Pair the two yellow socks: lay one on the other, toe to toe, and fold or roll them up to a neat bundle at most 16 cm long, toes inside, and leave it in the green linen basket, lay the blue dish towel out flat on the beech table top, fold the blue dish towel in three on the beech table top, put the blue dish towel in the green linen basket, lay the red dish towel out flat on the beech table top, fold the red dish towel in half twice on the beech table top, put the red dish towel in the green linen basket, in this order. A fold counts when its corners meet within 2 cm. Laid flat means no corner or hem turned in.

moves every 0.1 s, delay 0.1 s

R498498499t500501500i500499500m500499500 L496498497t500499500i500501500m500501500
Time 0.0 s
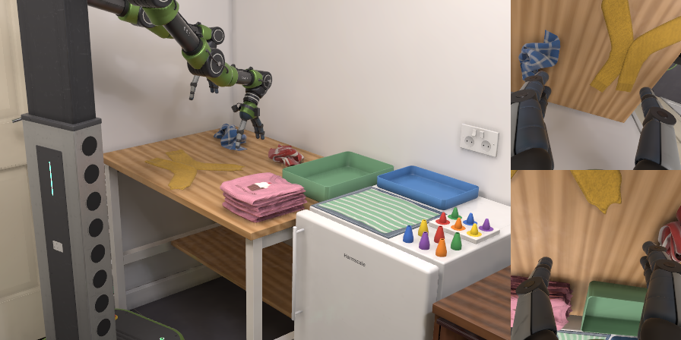C519 R492706921500600500558500581126t500425646i512574647m488574647e454620869 L445673976500600500442500419126t500575645i512426647m488426647e393587937

R500495505503505496500t500509500i500491500m500491500 L498501503503494498500t500491500i500509500m500509500e495512499
R503490516506513490500t500512500i500488500m500488500 L500505513508486496500t500488500i500512500m500512500
R503484523510521485500t500511500i500489500m500489500 L499507520512478494500t500489500i500511500m500511500
R502479526512526483500t500510499i500490499m500490499 L497506522514473492500t500489500i500511500m500511500
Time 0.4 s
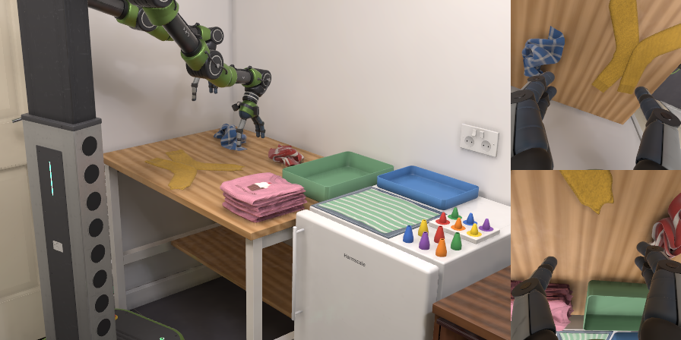C519 R493704925508600505566491574109t500436646i512562647m488562647e452623867 L445674980503600507452507413110t500564646i512437647m488437647e389594935

R499473525514528484500t500511500i500489500m500489500 L493503519514470491500t500489500i500511500m500511500
R495469522515529486500t500511500i500489500m500489500 L489499515512469490500t500489500i500511500m500511500
R491465518516530489500t500512500i500488500m500488500 L486495511511469489500t500489500i500511500m500511500
R487462514516531492500t500511500i500489500m500489500 L482492506509469489500t500489500i500511500m500511500
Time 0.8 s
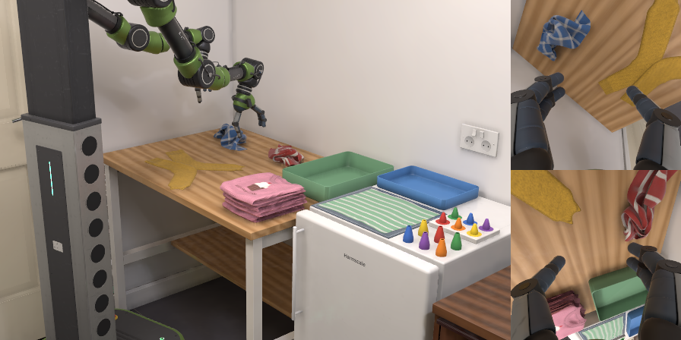C519 R493695933528595514583469547084t500449646i512550647m488550647e445630860 L443675986507597523485523404085t500552646i512449647m488449647e379612930

R483459510517532495500t500511500i500489500m500489500 L478488500507469488500t500489500i500511500m500511500
R478457506517532497500t500511500i500488500m500488500 L474485494505469488500t500489500i500512500m500512500
R472455501517531500500t500512500i500488500m500488500 L469481487504468487500t500489500i500512500m500512500
R467453497517531503500t500512500i500488500m500488500 L466477480502469486500t500488500i500512500m500512500
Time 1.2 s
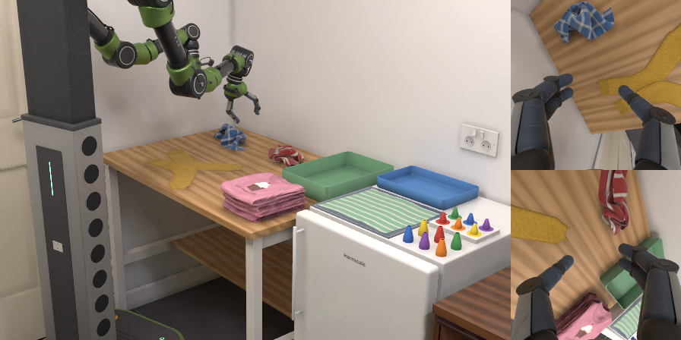C519 R487682936538590519591459509058t500462646i512537647m488537647e438636853 L436671986510594532522530407059t500539646i512463647m488463647e367626922

R462450492518530507500t500512500i500488500m500488500 L462472473500469485500t500488500i500512500m500512500
R457448488518529510500t500513500i500488500m500488500 L459468466498470484500t500487500i500513500m500513500
R452447483518528513500 L457465459497471484500t500487500i500513500m500513500
R447446480517527516500t500510497i500492498m500492498 L456462452495472483500t500494498i500505499m500505499
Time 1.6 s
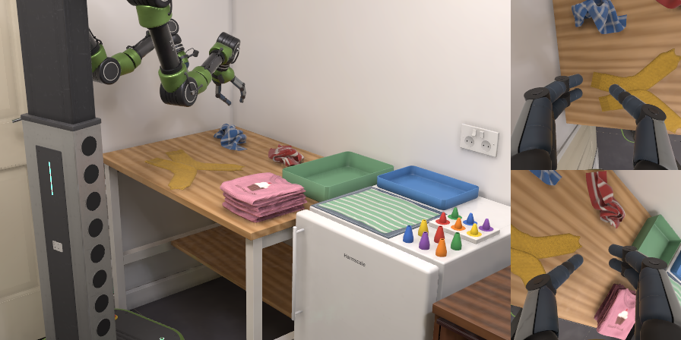C519 R474665934538589524591470471030t500476646i512524647m488524647e431642843 L423661976515592536557522421030t500524646i512477647m488477647e353638910

R444446475516525518500t500504500i500496500m500496500 L455458446493473483500t500483494i500513496m500513496
R442446472515522520500t500509497i500493498m500493498 L455456442492476483500t500494499i500504499m500504499
R452457476512516517500t500517494i500487496m500487496 L464464451493481486500t500487496i500511497m500511497
R470473484t500504499i500497499m500497499 L477477468t500506503i500497502m500497502
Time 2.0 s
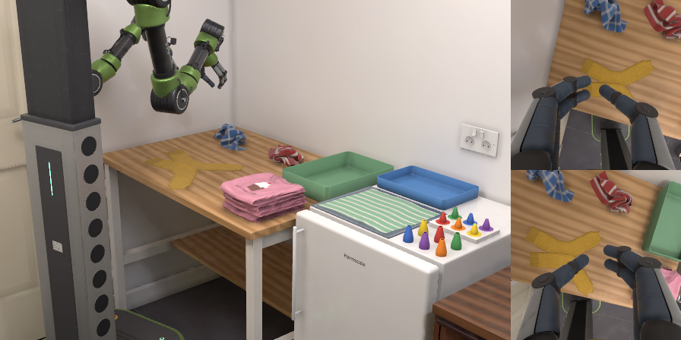C519 R456649926527591532583495445012t500486643i512516645m488516645e425645834 L410648959522591534579504439010t500513643i512485645m488485645e339645895

Rt500508497i500492498m500492498 L490490485
R497497498501502502500t500489504i500506503m500506503
hold
hold
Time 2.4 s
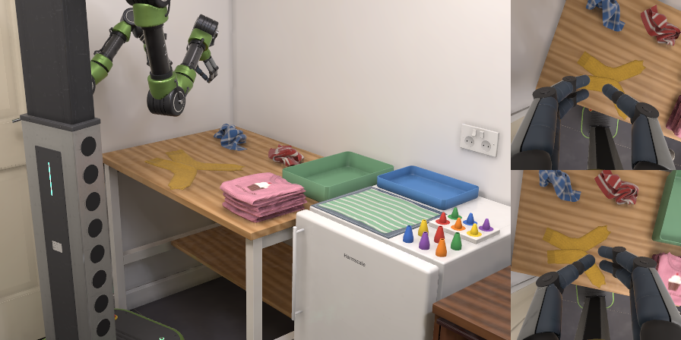C519 R453646925524591533581500442013t500485644i512515646m488515646e424645832 L407646956523591533582500442019t500519645i512482647m488482647e337646893

hold
hold
R498499498
R498499498 L499499498
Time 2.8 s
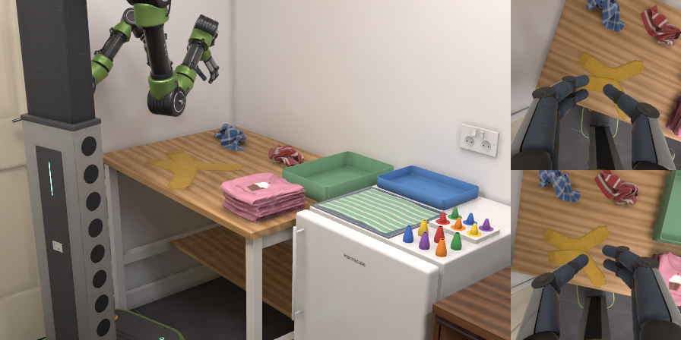C519 R453646924524591533581500442019t500481645i512518647m488518647e424645832 L407646956523591533582500442020t500519645i512482647m488482647e337646893

R498499498 L499499498
hold
hold
hold
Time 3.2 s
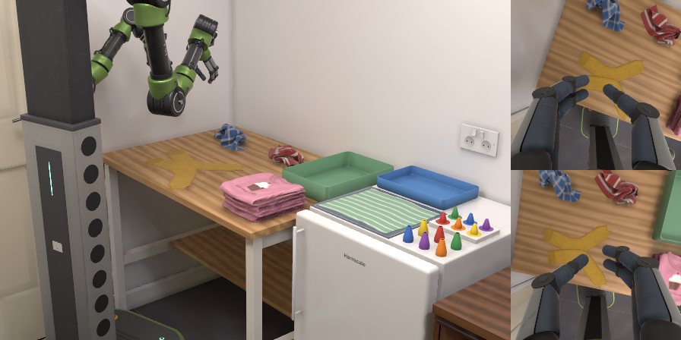C519 R452646924524591533581500442019t500481645i512518647m488518647e424645832 L407646956523591533582500442020t500519645i512482647m488482647e337646892

B503502492
B509505477
B516508460
B521510447
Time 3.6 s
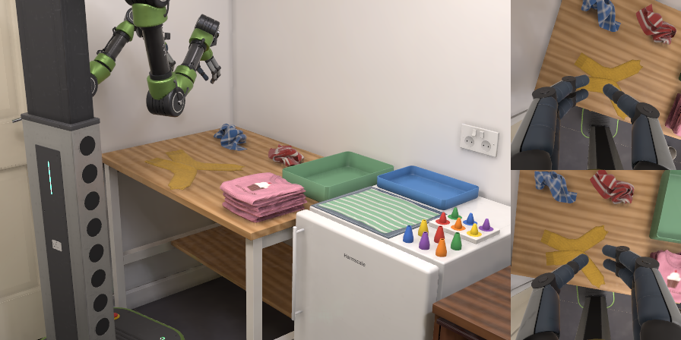C519 R458645921526591532577500437020t500481645i512518647m488518647e424645832 L415645955526591532578500437020t500519645i512482647m488482647e341646898

B524511440
L501500501 B524511439
B521510446
B516508459
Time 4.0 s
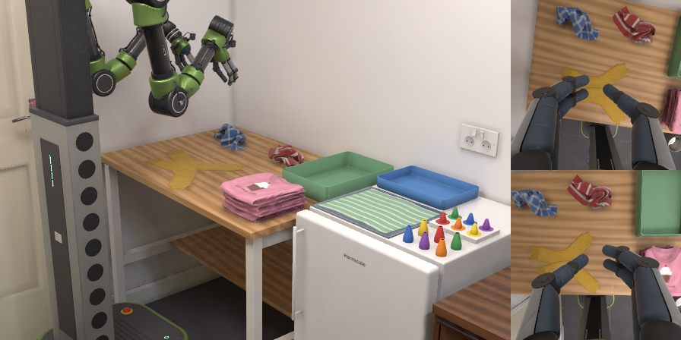C519 R476646915531591526565500424020t500481645i512518647m488518647e426645831 L440646956530592526565500424020t500519645i512482647m488482647e356646911

B509505476
hold
hold
hold
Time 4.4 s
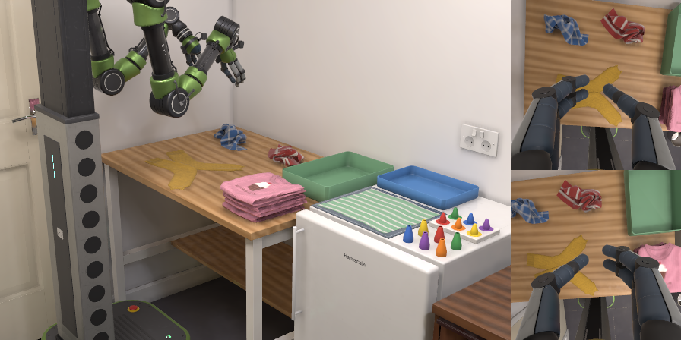C519 R479646911532591525562500421020t500481645i512518647m488518647e426645830 L444645954532591525562500422020t500519645i512482647m488482647e359646913

hold
hold
R501501501 L501501501
R499504500e500504500 L499504500e500504500
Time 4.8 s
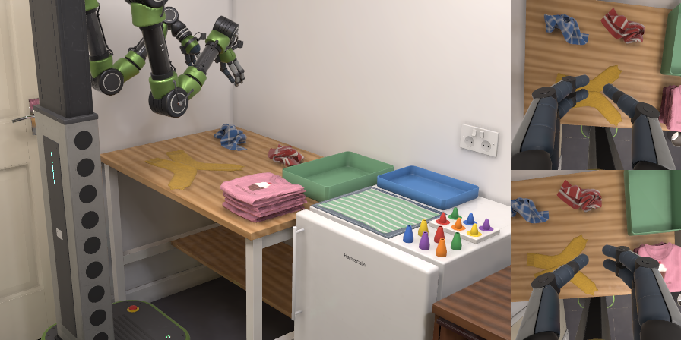C519 R479646911532591525562500421020t500481645i512518647m488518647e426645831 L445646954532591525562500422020t500519645i512482647m488482647e359646913

R498511498e500512500 L498511498e500512500
R497520498e500521499 L498520498e500521500
R498528498e499526499 L498528498e499526499
R499532499e499528499 L499532499e498528499
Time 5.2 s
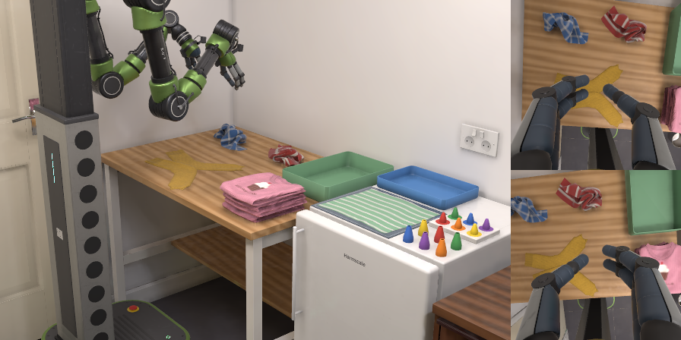C519 R479651911532591525562500421020t500481645i512518647m488518647e426651830 L444651954532591525562500422020t500519645i512482647m488482647e359651913

R500531500e500528499 L500531500e499528499
R500524500e502527502 L500524500e503527502
R500514499e503520503 L499514499e504520503
hold
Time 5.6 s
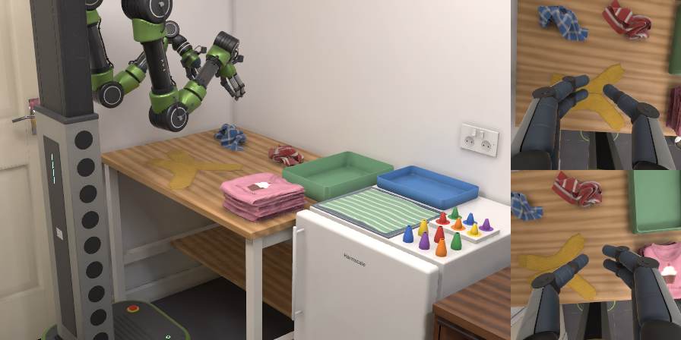C519 R479660911532591525562500421020t500481645i512518647m488518647e426659830 L445660954532591525562500422020t500519645i512482647m488482647e359659913

R499501499
L499500499
hold
hold
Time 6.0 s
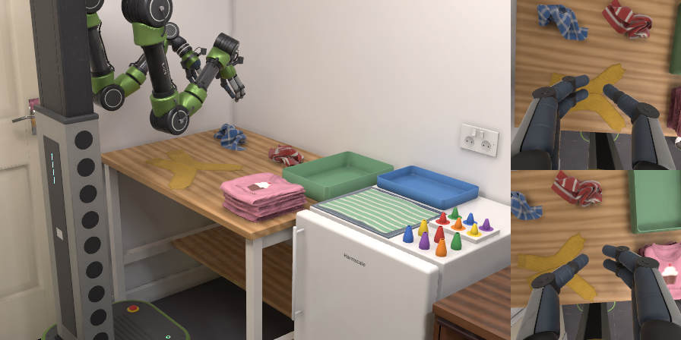C519 R479660911532591525562500421020t500481645i512518647m488518647e426660831 L444660954532591525562500422020t500519645i512482647m488482647e359660913

R491512500497494499500t500499500i500501500m500501500 L495510511509507503500t500501500i500499500m500499500
R482524500494489499500 L491521522517514506500
R475534500491484498500 L487529531524520508500
R472537500491482498500i500501500m500501500 L485532534526522509500
